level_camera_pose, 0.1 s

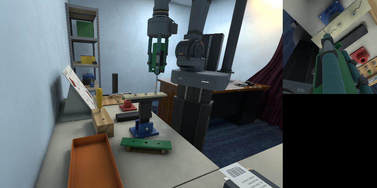R 71 64 608, 1 100 -1, -90 1 -44, 48. Base. Camera 1169, 1 28 96, 100 -5 0
R518516402501600499410501456048 B500500500

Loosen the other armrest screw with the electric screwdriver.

R518519402501600500410500456039
